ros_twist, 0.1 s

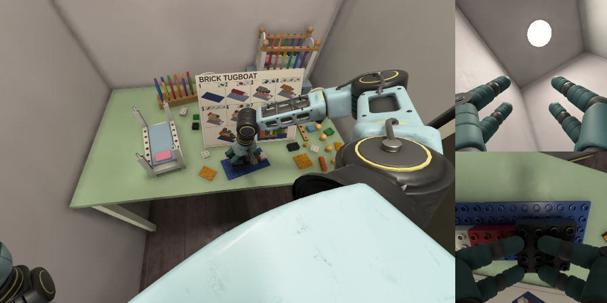R 369 -291 43, 0 0 -100, 23 97 0, 12, tips 19 -14 108, 19 14 109, -19 15 109, -19 -15 109. L 294 214 490, 14 -27 95, -2 -96 -27, 46, tips 19 31 131, 19 -32 131, -19 -31 131, -19 31 131. Base. Head -34 57. Camera 108 -40 659, 44 -31 -84, -57 -82 0

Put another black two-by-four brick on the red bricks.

right_twist: {linear: {x: -0.012, y: 0.006, z: -0.001}, angular: {x: 0.00, y: 0.00, z: 0.00}}
right_gripper: {position: 0.000}
right_thumb: {thumb_x: 0.000, thumb_y: 0.000, thumb_z: 0.000}
right_index: {index_x: 0.000, index_y: 0.000, index_z: 0.000}
right_middle: {middle_x: 0.000, middle_y: 0.000, middle_z: 0.000}
right_ring: {ring_x: 0.000, ring_y: 0.000, ring_z: 0.000}
left_twist: {linear: {x: 0.000, y: 0.000, z: 0.000}, angular: {x: 0.00, y: 0.00, z: 0.00}}
left_gripper: {position: 0.046}
left_thumb: {thumb_x: 0.000, thumb_y: 0.000, thumb_z: 0.000}
left_index: {index_x: 0.000, index_y: 0.000, index_z: 0.000}
left_middle: {middle_x: 0.000, middle_y: 0.000, middle_z: 0.000}
left_ring: {ring_x: 0.000, ring_y: 0.000, ring_z: 0.000}
cmd_vel: {linear: {x: 0.000, y: 0.000}, angular: {z: 0.00}}
head: {pan: 0.00, tilt: 0.00}
